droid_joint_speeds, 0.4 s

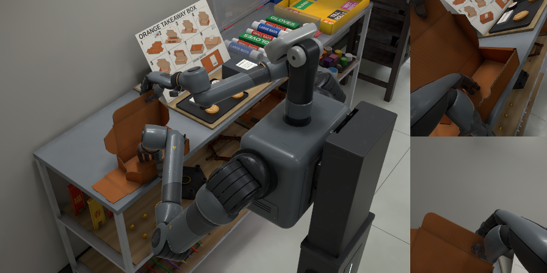R joints 54 59 -66 114 8 -54 98, 655 -71 1020, 46 27 -84, 88 -6 46, 1, tips 17 35 123, 24 53 125, 6 53 124, -13 49 122. L joints 26 20 -41 103 20 -77 26, 551 18 824, -9 3 -100, -89 45 9, 90, tips 17 7 123, 28 -100 125, 6 -101 125, -17 -100 121. Torso joints 638. Base. Camera -379 865 2002, 49 -59 -65, -78 -62 -2

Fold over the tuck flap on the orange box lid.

[-0.25, -0.26, 0.01, -0.50, -1.09, 0.32, 0.44, 1.00, 0.000, 0.000, 0.000, 0.000, 0.000, 0.001, 0.000, 0.000, 0.000, -0.001, -0.003, -0.002, 0.00, 0.00, 0.00, -0.01, 0.01, 0.01, 0.00, 0.08, 0.000, 0.000, 0.000, 0.000, 0.000, 0.000, 0.000, 0.003, -0.003, 0.000, 0.000, 0.000, 0.000, 0.000, 0.000, 0.000]
